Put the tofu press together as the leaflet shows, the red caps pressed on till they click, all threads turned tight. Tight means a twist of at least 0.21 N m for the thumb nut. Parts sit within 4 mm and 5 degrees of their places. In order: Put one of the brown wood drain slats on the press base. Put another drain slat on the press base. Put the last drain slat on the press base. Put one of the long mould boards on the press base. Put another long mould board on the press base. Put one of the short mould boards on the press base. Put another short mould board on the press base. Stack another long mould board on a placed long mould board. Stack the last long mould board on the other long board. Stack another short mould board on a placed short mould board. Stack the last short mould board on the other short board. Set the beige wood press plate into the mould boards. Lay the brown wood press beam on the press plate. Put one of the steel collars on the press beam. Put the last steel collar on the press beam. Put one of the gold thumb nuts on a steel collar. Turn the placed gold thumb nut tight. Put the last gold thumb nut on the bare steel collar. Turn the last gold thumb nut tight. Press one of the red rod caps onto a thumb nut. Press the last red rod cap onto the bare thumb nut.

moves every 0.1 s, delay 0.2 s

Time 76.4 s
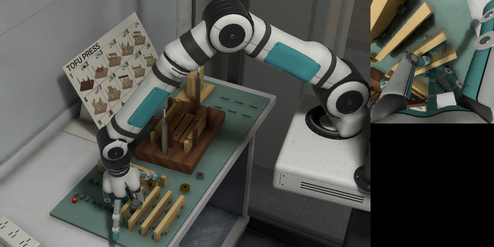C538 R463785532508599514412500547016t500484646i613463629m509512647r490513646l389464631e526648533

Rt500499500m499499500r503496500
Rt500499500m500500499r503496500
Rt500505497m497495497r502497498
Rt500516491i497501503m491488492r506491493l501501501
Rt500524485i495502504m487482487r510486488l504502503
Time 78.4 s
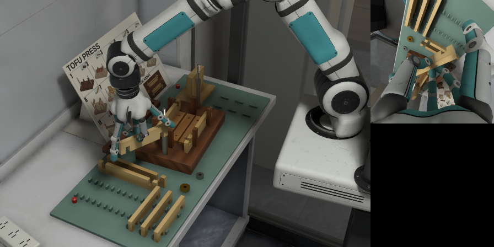C538 R472738557510599506450500587007t500487646i589471645m506509646r494509646l404468643e553622547

R519477549500531499500
R519477549500531498500
R519480550500531498500
R518494548500530498500
R517511544500527497500
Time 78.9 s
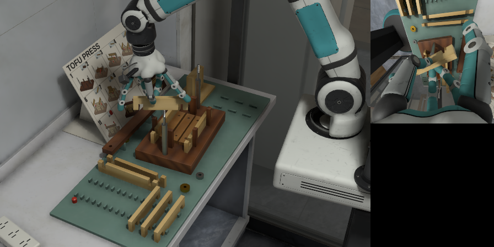C538 R482727584512599498508501600007t500487646i589471645m506509646r494509646l404468643e561619557

R513532533501520498500
R508546519501512499500t500523484m489479484r510483487
R505552508
R502551503501501500500
R501544500
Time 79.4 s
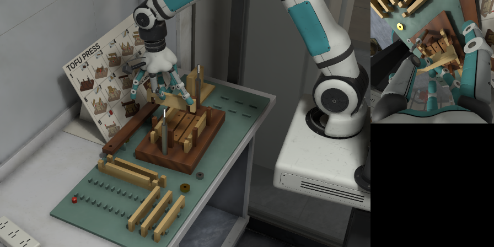C538 R488745599515599493540500592007t500487646i589471645m506509646r494509646l404468643e554625566

R501536499
R502526500
R502517500
R501508500
hold
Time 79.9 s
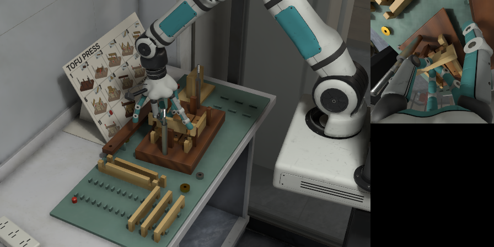C538 R488763599515599494540500592007t500487646i589471645m506509646r494509646l404468643e546632570

hold
hold
R501499499m490478484r509483487
R500501498500501500500
R500503498
R501503499
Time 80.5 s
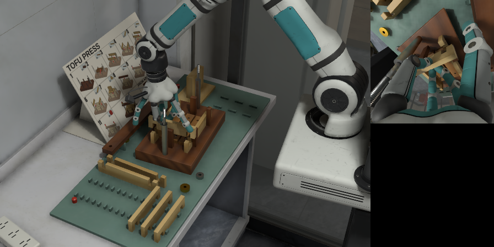C538 R488764598514599494540500591007t500487646i589471645m507509646r494509645l404468643e545632570

R502503500
R501503499500500501500
R501503499
R502504500500500501500
R502505501
